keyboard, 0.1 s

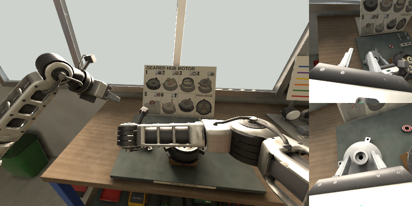R -49 392 396, 11 69 72, 99 0 -14, 60. L -169 226 425, 34 71 62, 88 0 -48, 44. Base. Camera 441, 0 51 86, 100 0 0

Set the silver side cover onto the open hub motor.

R> d1 x30
